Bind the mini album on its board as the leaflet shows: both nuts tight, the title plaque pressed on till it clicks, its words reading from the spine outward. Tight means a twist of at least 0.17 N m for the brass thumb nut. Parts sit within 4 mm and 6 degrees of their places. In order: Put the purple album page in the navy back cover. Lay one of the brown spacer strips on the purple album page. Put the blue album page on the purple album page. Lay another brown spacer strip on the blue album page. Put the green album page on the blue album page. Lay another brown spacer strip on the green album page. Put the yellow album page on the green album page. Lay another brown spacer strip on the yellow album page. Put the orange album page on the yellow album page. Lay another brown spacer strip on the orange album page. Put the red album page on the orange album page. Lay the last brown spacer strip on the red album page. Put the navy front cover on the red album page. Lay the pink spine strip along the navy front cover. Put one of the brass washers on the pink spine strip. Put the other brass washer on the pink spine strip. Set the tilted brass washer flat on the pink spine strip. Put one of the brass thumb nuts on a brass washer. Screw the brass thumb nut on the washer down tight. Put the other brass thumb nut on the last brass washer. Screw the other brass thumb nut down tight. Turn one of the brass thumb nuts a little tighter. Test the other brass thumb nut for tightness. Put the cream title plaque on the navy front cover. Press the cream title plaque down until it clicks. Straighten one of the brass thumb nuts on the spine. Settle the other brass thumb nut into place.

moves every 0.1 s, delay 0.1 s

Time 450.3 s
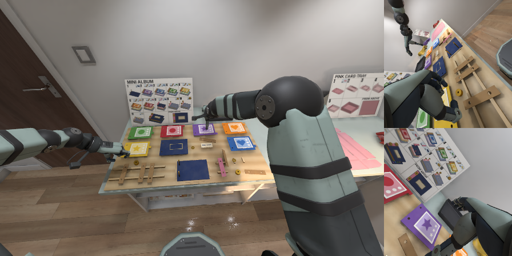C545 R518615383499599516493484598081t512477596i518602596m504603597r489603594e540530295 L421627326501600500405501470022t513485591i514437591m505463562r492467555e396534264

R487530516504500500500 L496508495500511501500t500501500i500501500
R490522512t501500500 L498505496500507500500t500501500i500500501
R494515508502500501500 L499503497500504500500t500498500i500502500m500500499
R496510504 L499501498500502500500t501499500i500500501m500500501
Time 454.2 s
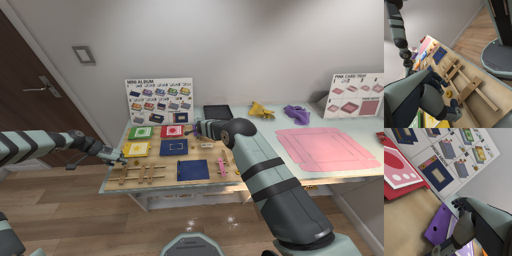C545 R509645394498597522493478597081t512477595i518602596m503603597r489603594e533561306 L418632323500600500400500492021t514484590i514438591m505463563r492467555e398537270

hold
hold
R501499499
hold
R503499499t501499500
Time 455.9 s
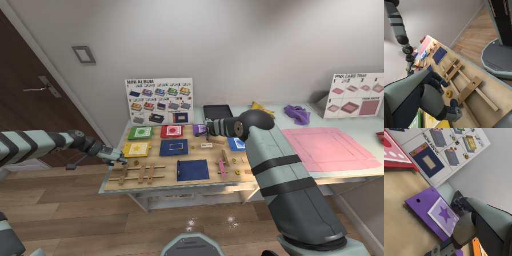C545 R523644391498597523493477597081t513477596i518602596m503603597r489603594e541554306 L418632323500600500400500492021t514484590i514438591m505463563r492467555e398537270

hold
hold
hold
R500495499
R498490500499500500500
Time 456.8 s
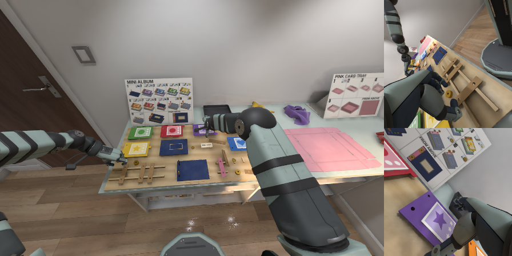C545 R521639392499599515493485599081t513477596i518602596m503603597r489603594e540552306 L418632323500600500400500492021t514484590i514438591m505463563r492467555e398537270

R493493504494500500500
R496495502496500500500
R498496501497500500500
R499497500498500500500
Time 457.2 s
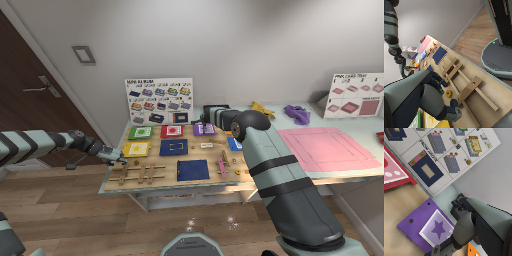C545 R518635394500600505493495600081t513477596i518602596m503603597r489603594e538554306 L418632323500600500400500492021t514484590i514438591m505463563r492467555e398537270

R499498500
R500498500499500500500
hold
hold
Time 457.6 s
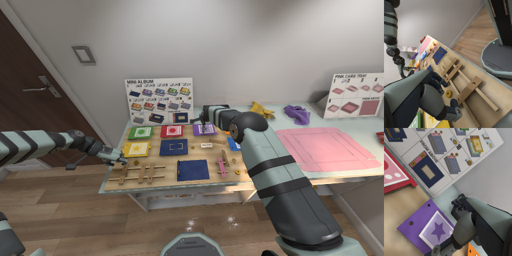C545 R517635395500600502493498600081t513477596i518602596m503603597r489603594e538556306 L418632323500600500400500492021t514484590i514438591m505463563r492467555e398537270

hold
R500505498
R500511498
R500518498
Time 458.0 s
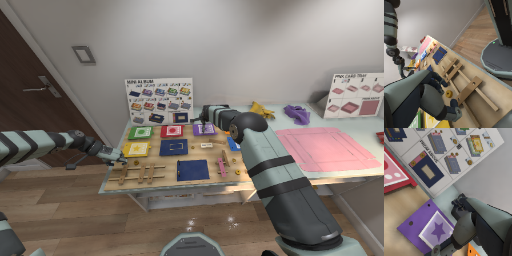C545 R517635395500600502493498600081t513477596i518602596m503603597r489603594e538557306 L418632323500600500400500492021t514484590i514438591m505463563r492467555e398537270

R500522498
R500519498
R501513498
R501506498
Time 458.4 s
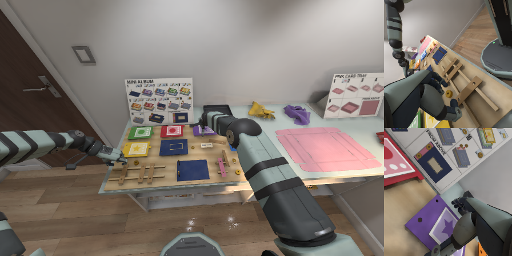C545 R516644394500600501493498600081t513477596i518602596m503603597r489603594e537563307 L418632323500600500400500492021t514484590i514438591m505463563r492467555e398537270

hold
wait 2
Rt500503502i500497502m500496502r500498502
Rt500505503i500496503m500495503r500496503
Ri500496503m500495503r500496503
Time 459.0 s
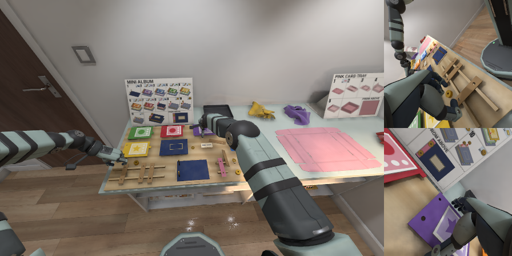C545 R516646394500600502493498600081t513477596i518602596m503602598r489603594e537564308 L418632323500600500400500492021t514484590i514438591m505463563r492467555e398537270

Rt500503502i500496503m500495503r500495503
Ri500495503m500495503r500495503
Rt500501501i500494503m500496503r500495503
Rt500502501i500494503m500496503r500496503
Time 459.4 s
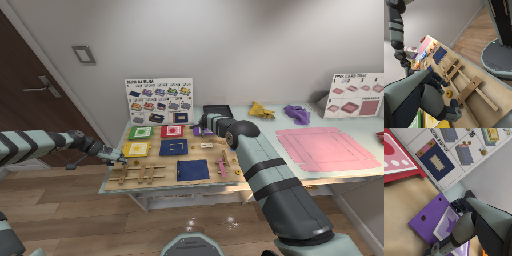C545 R516646394500600502493498600081t513482599i517597600m503596602r490597598e537564308 L418632323500600500400500492021t514484590i514438591m505463563r492467555e398537270

Rt500499500i501500500m500495503r500496503
Rt500498499i500501500m500494502r500495502
Rm500494501r500494502
Rt500501500i500499500m500499500r500499500
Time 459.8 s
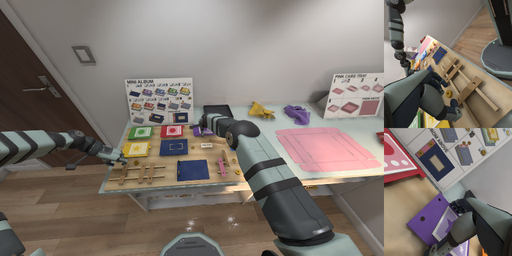C545 R516646395500600502493498600081t513481599i518595601m504591605r490592601e537564308 L418632323500600500400500492021t514484590i514438591m505463563r492467555e398537270

Rt500507503i500496501m500498500
Rt500511504i500494502m500498501r500499500
R501500499m500497501
Rt499506502m500496501
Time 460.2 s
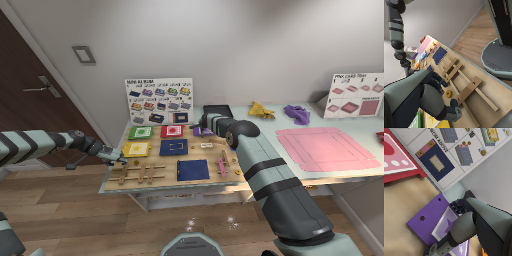C545 R516646395500600502493498600081t514483600i518593601m503590605r489592601e537564308 L418632323500600500400500492021t514484590i514438591m505463563r492467555e398537270

Rt498505501
Rt497505501
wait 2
R501496498
R501490499
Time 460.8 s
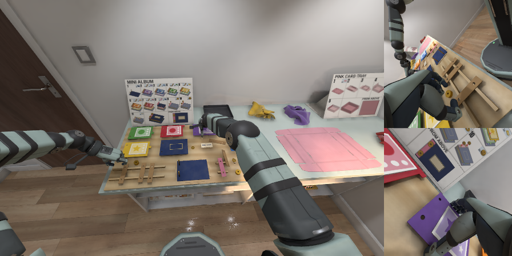C545 R516646395500600502493498600081t514484600i518594601m503591605r489592601e537564308 L418632323500600500400500492021t514484590i514438591m505463563r492467555e398537270

R501479499t497504501i500494502
R501471497
R498470488
R495475477
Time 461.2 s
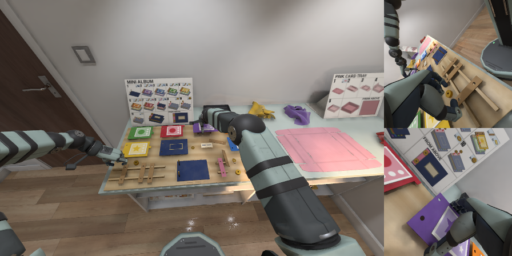C545 R516637394500600502493498600081t513484600i518593601m503591605r489592601e537558306 L418632323500600500400500492021t514484590i514438591m505463563r492467555e398537270

R491485465500499500500
R488494455
R486499450
R487500450e494476485
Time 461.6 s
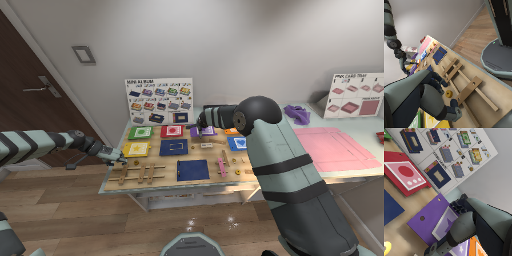C545 R512631380500600502492498600081t512484600i518593602m503591605r489592601e535541300 L418632323500600500400500492021t514484590i514438591m505463563r492467555e398537270

R487501450e498480487
R487501450e501484489
R487500449e500487490
R487500450t499504501m500495501r501496501e496488489
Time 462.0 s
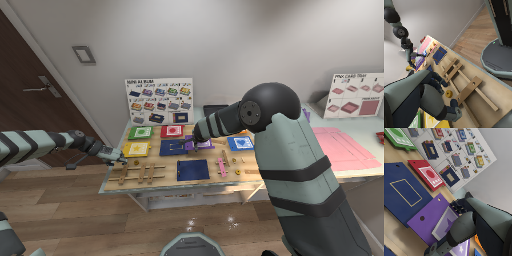C545 R505632355499600502492498600081t512484600i518593602m503591605r489592601e534531294 L418632323500600500400500492021t514484590i514438591m505463563r492467555e398537270

R487500452e496492493
R488500455e495495494
R491500464e495498496
R493501472e498502500
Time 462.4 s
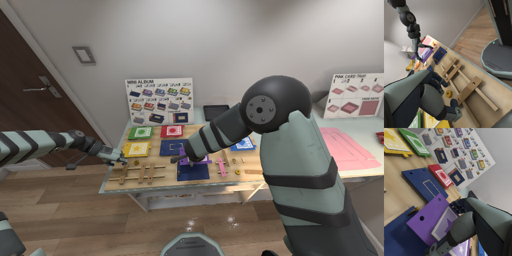C545 R499632335500600502492498600081t513483600i518593602m503590605r490592601e533526290 L418632323500600500400500492021t514484590i514438591m505463563r492467555e398537270

R495500482e498502501
R498500488e496501499
R499500491500501500500e496500499
R499500493e497501499
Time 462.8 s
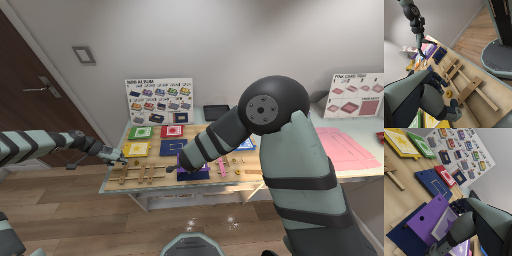C545 R497632328500600502492498600081t513483600i518593602m503590605r490592601e531526289 L418632323500600500400500492021t514484590i514438591m505463563r492467555e398538270

R500499496
R500499498
R500499498
hold
hold
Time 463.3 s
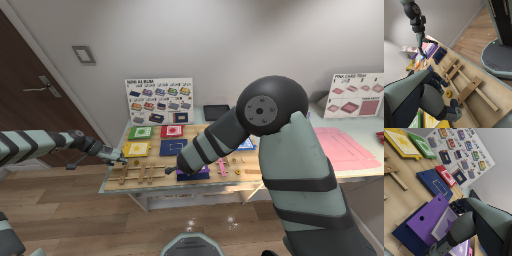C545 R497632327500600502493498600081t513483600i518593602m503590605r490592601e530526288 L418632323500600500400500492021t514484590i514438591m505463563r492467555e398537270

hold
R501502498500499501500 L502503500
R501504498499498502500 L503507502
R501504498499498502500 L505514505
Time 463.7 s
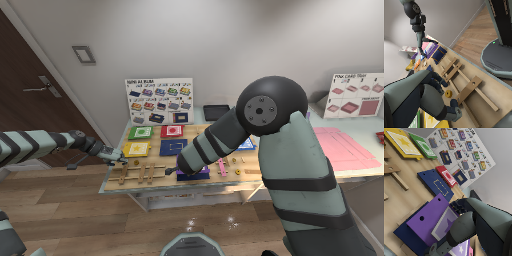C545 R497633327499600502492498600081t513483600i518593602m503590605r490592601e531526288 L418633323500600500400500492021t514484590i514438591m505463563r492467555e398538271

R500504499 L506520507
R500504499500499501500 L504521505
R500503499 L502519502
R501504498 L502514500501500501500
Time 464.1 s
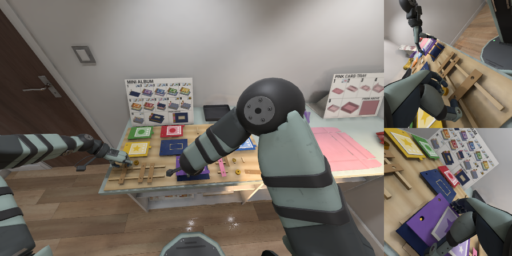C545 R496635326497600501490499599081t513483600i518593602m503590605r490592601e531527290 L420642326501600499400501492021t514484590i514438591m505463563r492467555e399544275

R501506498t499504502m501496501r499497501 L502509499
R501508499 L501504499
R501510499e501512510
R501513499e504517515
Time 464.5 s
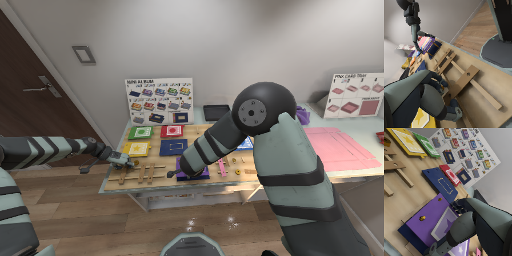C545 R496638326497600501490499599081t513482600i518592602m504590605r489591601e530529291 L420646326500600500400500492021t514484590i514438591m505463563r492467555e399547278

R501516499e501518513
R501514499
R501508499
R501503499
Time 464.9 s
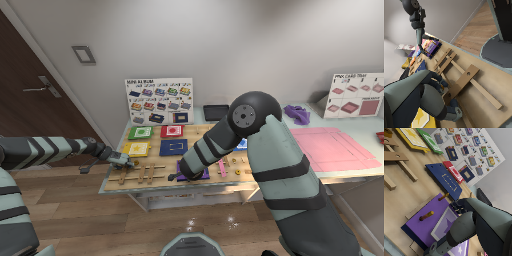C545 R496645326497600501490499599081t513482600i518592602m504590606r489591601e531536296 L420646326500600500400500492021t514484590i514438591m505463563r492467555e399547277

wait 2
L501499499
hold
L501501499
L501502499
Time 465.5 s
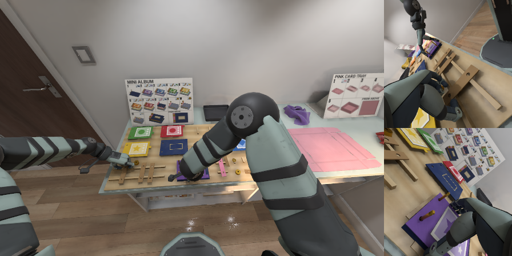C545 R496645326497600501490498599081t513482600i518592602m504590605r489591601e530537296 L420646326500600500400500492021t514484590i514438591m505463563r492467555e399547278

L501502499
L501503499
R501499499500500500500t500506501m499497500r501497501 L501499499
L500498499i499499501
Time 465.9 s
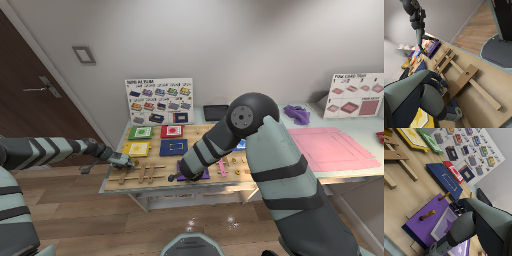C545 R496645326497600501490498599081t513482600i518592602m504590605r489591601e530537296 L420647326500600500400500492020t514484590i514439590m505463563r492467555e399547278

hold
Li500499501
hold
hold
L501499496500501500500
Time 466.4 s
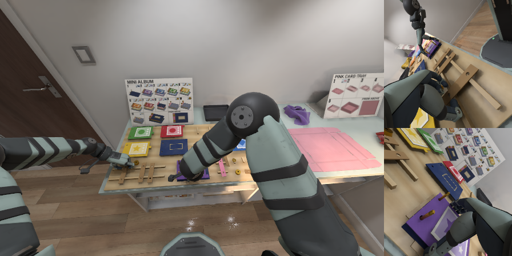C545 R496645326497600501490498599081t514483600i518593602m503590605r490591601e530537296 L420646326500600500400500492021t514484590i514438591m505463563r492467555e399547278

L502499492
Rt498505502m500496501 L502499487
L502499483
L502499485
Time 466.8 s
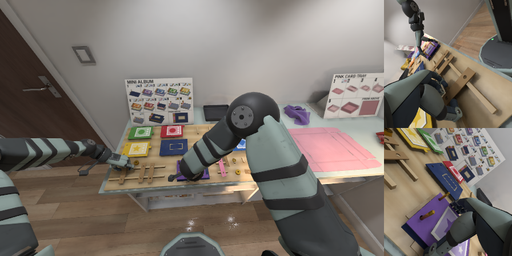C545 R496645326497600501490498599081t514483600i518593602m503590605r490591601e530537296 L420646323500600500400500493021t514484590i514437592m505463563r492467555e399546276

L502500489
L501500494
hold
L501499499
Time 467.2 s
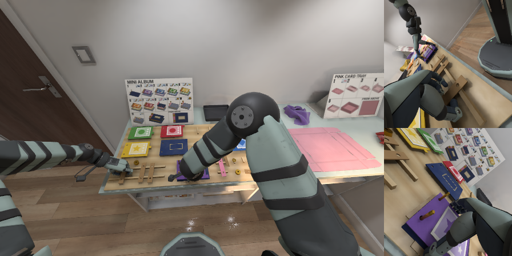C545 R496645326497600501490498599081t514483600i518593602m503590605r490591601e530537296 L421647319500600500400500493021t514484590i514437592m505463563r492467555e398544275

hold
Rt498504501i500496502m501497501r500498501 Lt500498500i500502500
Rt499501500i500499500m500499500r500499500 Lt500495500i500505500
Rt500499500i500500499m500501500r500500499
R501498499i500501499r500501499 Lt500496500i501505500
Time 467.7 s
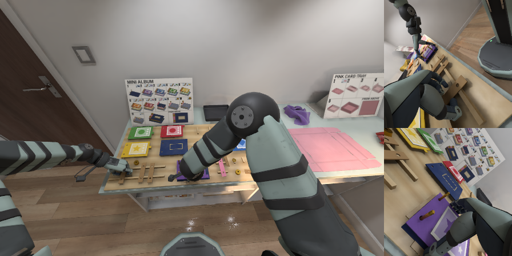C545 R496645326497600501490498599081t514483600i518593602m503590605r489592601e530537296 L421647319500600500400500493017t514481590i514440592m505463563r492467555e398544275

R501497500t500499499m500501499 Li501505500
R501493499i500502499m500501499r500502500 Li501505500
R501487499t498498498i500503499m500503498r500503498 Lt500498500i500505500
R501477499t500494495i500507495m500509494r500508495 Lt500497500i500505500
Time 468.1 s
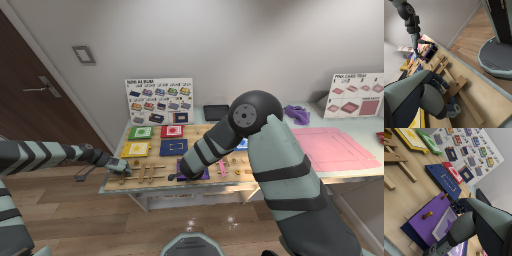C545 R496643326497600501490498599081t514481599i518595601m503592605r489593600e531536295 L421647319500600500400500493011t514478590i515445592m505463563r492467555e398544274

R500470499t500495497i500506496m500510494r500508495 Lt500501500i500501499
R501475499t499498498m500507495 Lt501498499i501503498m500500498r500499499
R501484499t500501500i500501500 Lt501497498i501504497m500500497r500500498
R501492499 Lt501495498r500500497
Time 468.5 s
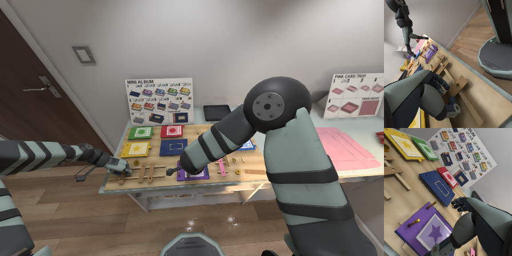C545 R496632326497600501490498599081t513476596i518601596m503601598r489601595e535528292 L420647319500600500400500493010t514478591i515448591m505463562r492466555e398544275

Li501505498m500500497
Lt500496498i501506498m500500497r500500498
Lr500500498
Rt499500500 Lm500500497r500500498
